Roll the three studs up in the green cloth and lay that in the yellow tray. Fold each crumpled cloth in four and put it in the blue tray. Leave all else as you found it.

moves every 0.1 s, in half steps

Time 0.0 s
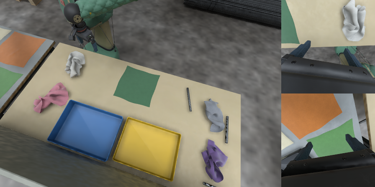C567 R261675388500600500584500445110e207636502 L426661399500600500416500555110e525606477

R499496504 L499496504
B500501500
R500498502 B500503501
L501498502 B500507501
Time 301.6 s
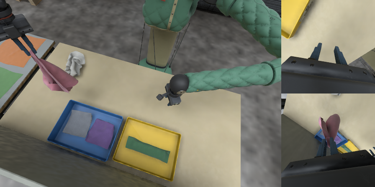C567 R396607339505597477579510560013e364586471 L550677313500600500481500598042e673597332

R577482507497512495500
R577488507497512495500e507490473
R583490507497512495500
R589488508497510495500
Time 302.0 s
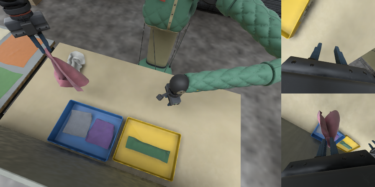C567 R413605340506597475585509552013e365584468 L550677313500600500481500598042e673598332

R593490507499510496500
R596492506499512496500
R598492504499512496500e513488450
R596492504499512496500e516482446
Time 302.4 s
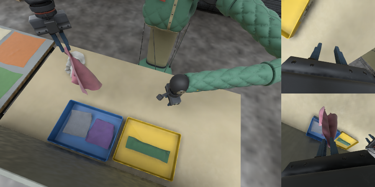C567 R430604341506596473589507545013e366582461 L550677313500600500481500598042e673598332

R596492504499512496500
R594492505499510496500
R592492505499510496500
R588492504499510496500
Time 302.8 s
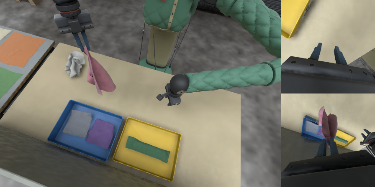C567 R453603341507596472593504536013e370579451 L550677313500600500481500598042e673597332

R584494503499510496500e522484444
R578494503499508496500
R567494505499506498500
R561496505499506498500
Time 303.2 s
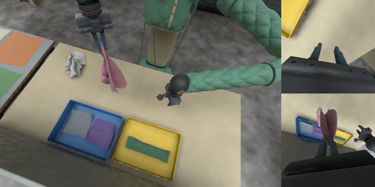C567 R469602341507595471595502530013e374575440 L550677313500600500481500598042e673597332

R548496504500506498500
R536496503500504498500
R522496503
hold
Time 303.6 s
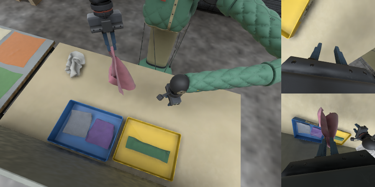C567 R477602341507595471596501527013e377574435 L550677313500600500481500598042e673597332

hold
hold
hold
hold
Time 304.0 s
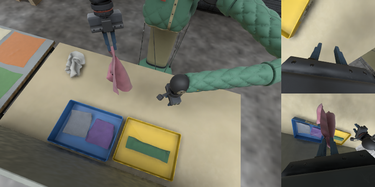C567 R477602342508595470596501527013e377574435 L550677313500600500481500598042e673597332

R500498502500502500500
R499498504
R499498504
hold
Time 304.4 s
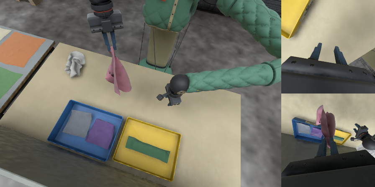C567 R477602342507595471596501527013e377574435 L550677313500600500481500598042e673597332

hold
hold
hold
hold
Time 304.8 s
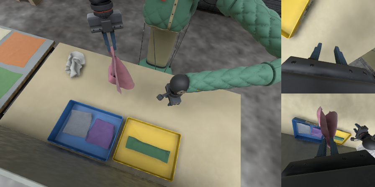C567 R477602342507595471596501527013e377574435 L550677313500600500481500598042e673597332

hold
hold
hold
hold
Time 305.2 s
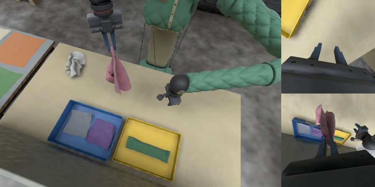C567 R477602342507595471596501527013e377574435 L550677313500600500481500598042e673597332

hold
hold
hold
hold
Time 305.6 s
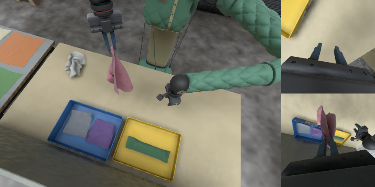C567 R477602342507595471596501527013e377574435 L550677313500600500481500598042e673597332

hold
hold
hold
hold
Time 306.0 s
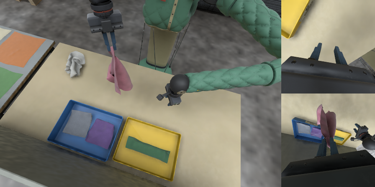C567 R477602342507595471596501527013e377574435 L550677313500600500481500598042e673597332

hold
hold
hold
hold
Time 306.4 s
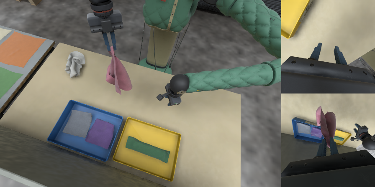C567 R477602342507595471596501527013e377574435 L550677313500600500481500598042e673597332

hold
hold
hold
hold
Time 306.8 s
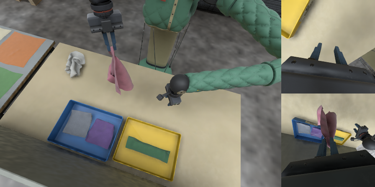C567 R477602342507595471596501527013e377574435 L550677313500600500481500598042e673597332

hold
hold
hold
hold
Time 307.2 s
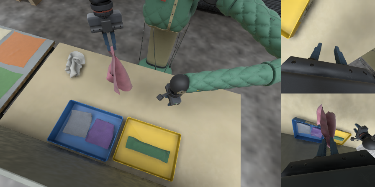C567 R477602342507595471596501527013e377574435 L550677313500600500481500598042e673597332

hold
hold
hold
hold
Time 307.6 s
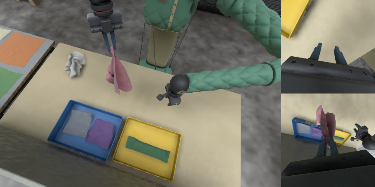C567 R477602342507595471596501527013e377574435 L550677313500600500481500598042e673597332

hold
hold
hold
hold
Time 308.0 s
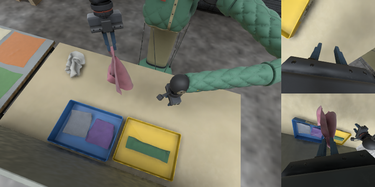C567 R477602342507595471596501527013e377574435 L550677313500600500481500598042e673597332

hold
hold
hold
hold
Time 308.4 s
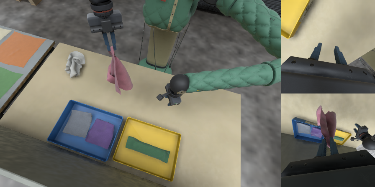C567 R477602342507595471596501527013e377574435 L550677313500600500481500598042e673597332

hold
hold
hold
hold
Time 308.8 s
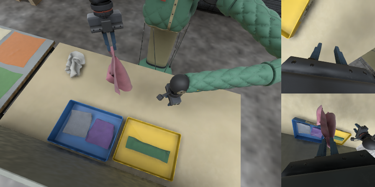C567 R477602342507595471596501527013e377574435 L550677313500600500481500598042e673597332

hold
hold
hold
hold
